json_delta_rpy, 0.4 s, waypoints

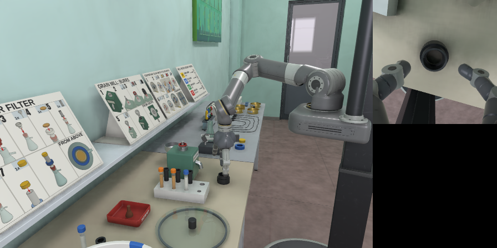R 410 229 868, 1 0 -100, 55 -83 0, 75, tips 0 -51 175, 30 124 157, 0 48 178, -30 124 157. Camera -74 1260 1397, 53 -80 -28, -84 -55 -2

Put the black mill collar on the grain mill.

{"arm": {"position": {"x": 0.0, "y": 0.0, "z": -38.0}, "grip": 0.40, "thumb": {"thumb_x": 0.0, "thumb_y": 7.9, "thumb_z": 0.0}, "index": {"index_x": 0.0, "index_y": -0.5, "index_z": 0.4}, "middle": {"middle_x": 0.0, "middle_y": -8.3, "middle_z": 0.0}, "ring": {"ring_x": 0.0, "ring_y": -0.5, "ring_z": 0.6}}}
